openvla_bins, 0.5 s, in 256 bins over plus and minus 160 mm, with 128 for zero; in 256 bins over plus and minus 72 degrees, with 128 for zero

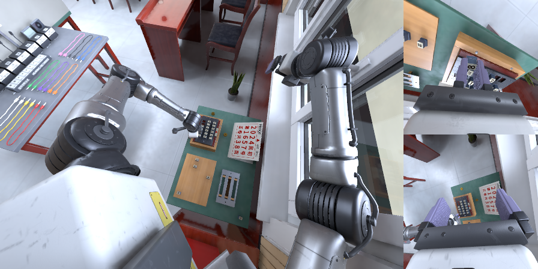R 286 -211 471, 5 -22 97, 91 40 5, 94. L -47 -1 817, 0 38 93, -1 -93 38, 16. Base. Head 57 68. Camera 875, 0 -37 -93

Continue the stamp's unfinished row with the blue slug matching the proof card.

128 128 128 128 128 128 255 161 71 130 127 93 42 19 128 128 128 128 128
